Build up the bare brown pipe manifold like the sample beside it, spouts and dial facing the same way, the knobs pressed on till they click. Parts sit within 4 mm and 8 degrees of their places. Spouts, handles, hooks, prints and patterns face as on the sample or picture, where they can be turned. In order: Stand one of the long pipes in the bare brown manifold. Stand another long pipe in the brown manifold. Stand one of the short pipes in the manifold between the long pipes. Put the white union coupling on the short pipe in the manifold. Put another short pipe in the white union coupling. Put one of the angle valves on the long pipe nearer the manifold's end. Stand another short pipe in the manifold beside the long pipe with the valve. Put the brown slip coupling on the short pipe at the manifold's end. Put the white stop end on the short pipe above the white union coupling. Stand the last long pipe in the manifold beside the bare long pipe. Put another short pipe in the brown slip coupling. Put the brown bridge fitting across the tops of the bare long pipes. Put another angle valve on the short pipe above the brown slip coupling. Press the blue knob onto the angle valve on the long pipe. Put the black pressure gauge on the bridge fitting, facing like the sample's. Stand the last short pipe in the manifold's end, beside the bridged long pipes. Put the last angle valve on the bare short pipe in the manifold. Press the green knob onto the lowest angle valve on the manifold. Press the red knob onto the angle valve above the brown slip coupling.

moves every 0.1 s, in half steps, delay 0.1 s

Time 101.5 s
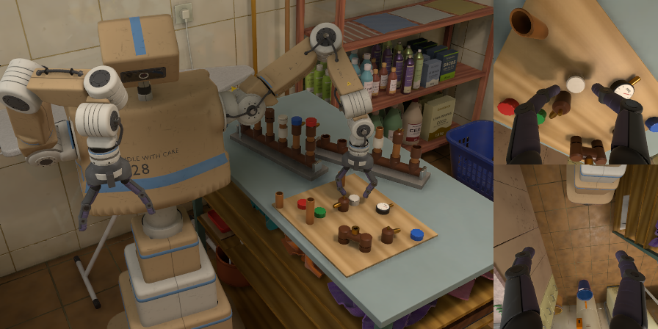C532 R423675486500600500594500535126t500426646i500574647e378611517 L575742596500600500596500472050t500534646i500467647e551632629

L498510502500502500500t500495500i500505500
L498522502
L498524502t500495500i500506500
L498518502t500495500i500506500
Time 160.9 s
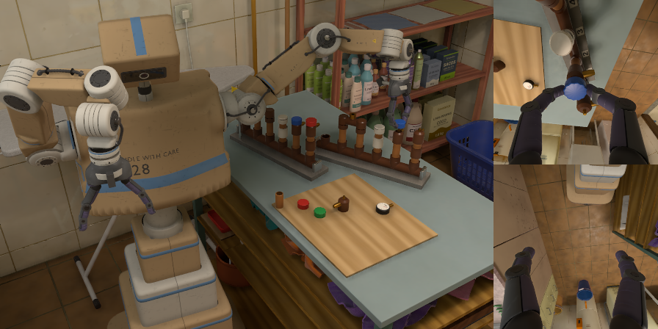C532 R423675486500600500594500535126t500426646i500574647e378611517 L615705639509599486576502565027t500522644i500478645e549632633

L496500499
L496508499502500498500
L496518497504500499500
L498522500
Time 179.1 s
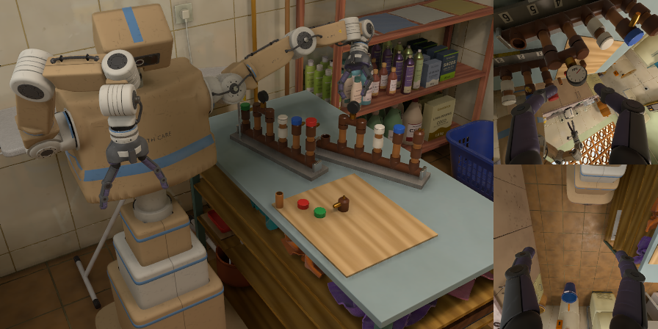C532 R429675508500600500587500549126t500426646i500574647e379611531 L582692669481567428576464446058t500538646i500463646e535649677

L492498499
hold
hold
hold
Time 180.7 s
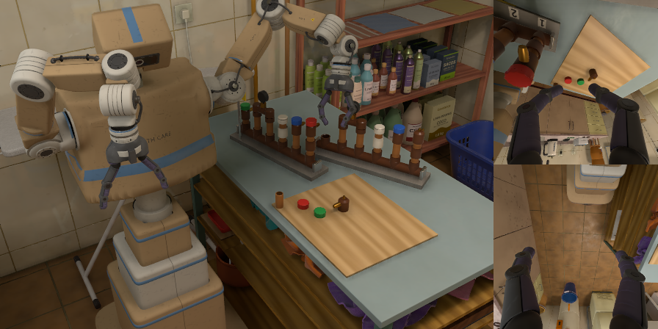C532 R429675508500600500587500549126t500426646i500574647e379611531 L561700631488592463590495457040t500529646i500472646e515624681

L433532428526482500500
L429532432526480500500
L424532435529480498500
L422530439527480498500
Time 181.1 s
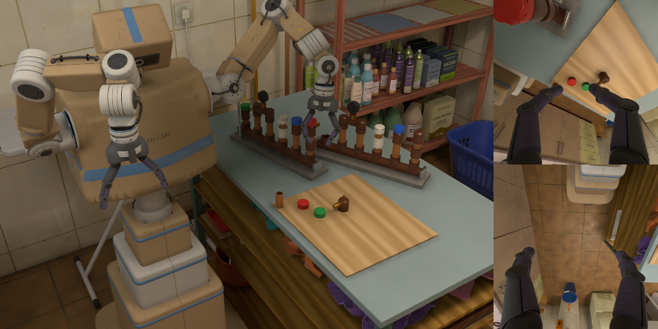C532 R429675508500600500587500549126t500426646i500574647e379611531 L546708616493598483595502470040t500529646i500472646e519623675

L421530441525480497500
L421532445525480497500e538488388
L419536444525480495500e540500372
L421540447525480495500e532510357
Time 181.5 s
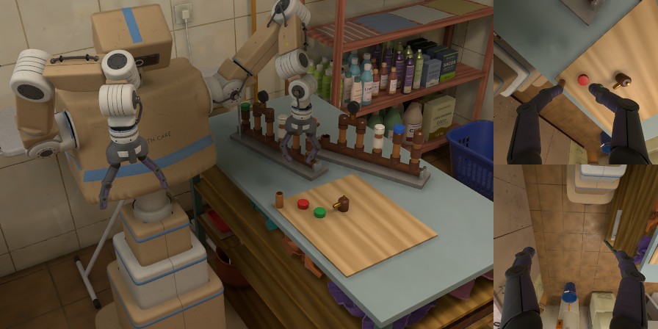C532 R429675508500600500587500549126t500426646i500574647e379611531 L530716603498600503599503485041t500529646i500472646e527619654

L430552454521484497500e529528363
L446566466514488498500e533552381
L466564481506492499500e532560418
L485550492502496500500e528556455
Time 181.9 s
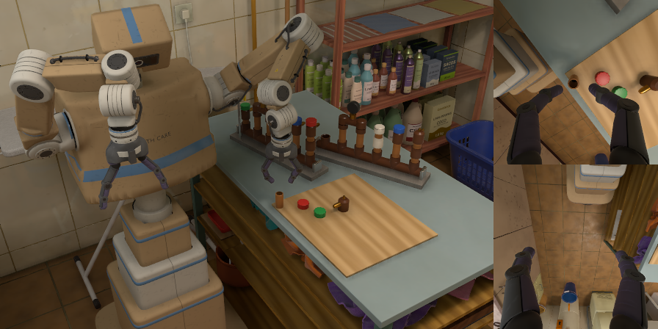C532 R429675507500600500587500549126t500426646i500574647e379611531 L517729594500598517600500496041t500529646i500472646e534624625

L496528499e519538482
L498510502
hold
hold
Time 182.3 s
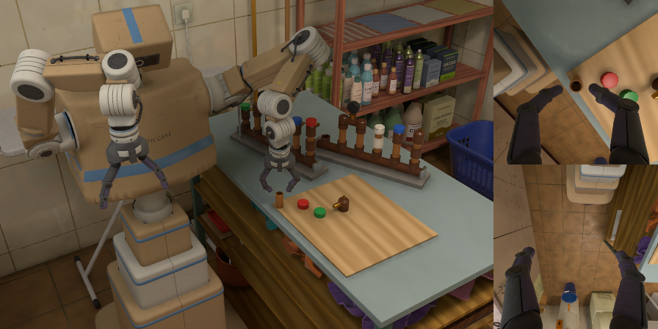C532 R429675508500600500587500549126t500426646i500574647e379611531 L516734594500598518600501497041t500529646i500472646e538632619

hold
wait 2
L500496502
hold
hold
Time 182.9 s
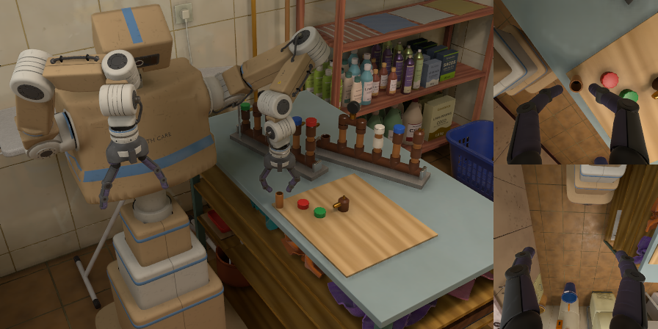C532 R429675508500600500587500549126t500426646i500574647e379611531 L516734594500598517600501497041t500529646i500472646e538632620

L498512500t500498500i500502500
L498528500t500495500i500505500
L498528502500498498500t500495500
L498522502t500495500i500504500
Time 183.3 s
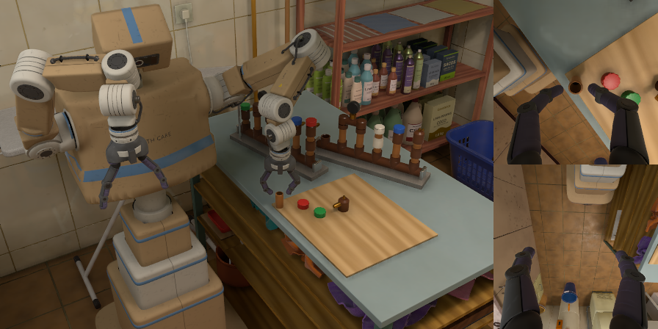C532 R429675508500600500587500549126t500426646i500574647e379611531 L516738594500598518600501497037t500527646i500473646e539634618

L496510501t500495500i500504500
L496500501498500500500t500495500i500504500
Lt500495500i500504500
Lt500495500i500504500
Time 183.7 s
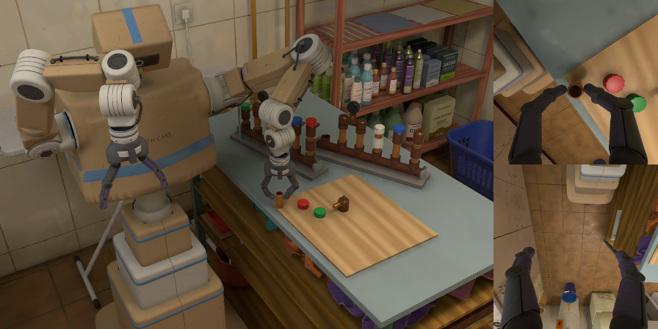C532 R429675508500600500587500549126t500426646i500574647e379611531 L516741594500598517600500498025t500520646i500479646e539636616

Lt500499500i500501500
L498498502t500492497i500512496
Lt500484493i500525490
Lt500478489i500532483
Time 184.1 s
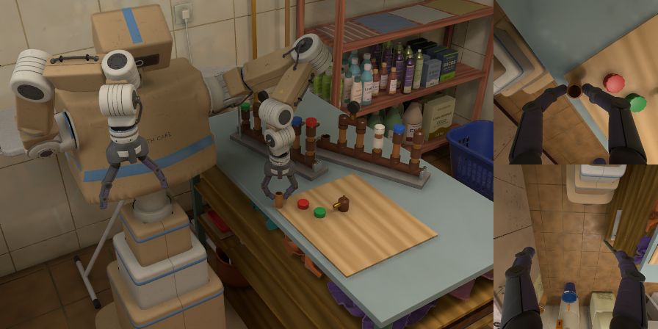C532 R429675508500600500587500549126t500426646i500574647e379611531 L516741594500599517600500498021t500518646i500480646e539636616

Li500531484
Lt500478490i500532484
hold
hold
L498472500t500468482i500545471
